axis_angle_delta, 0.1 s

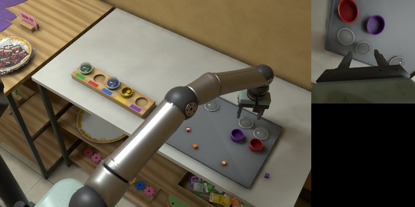R 718 -202 58, 0 0 -100, -47 88 0, 68. Base. Camera -213 -367 1181, 54 34 -77, 55 -84 1

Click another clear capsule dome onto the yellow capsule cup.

position: 0.0 0.0 -0.2; rotation: -0.34 -0.62 -0.71 0.1
base: 0.0 0.0 0.0
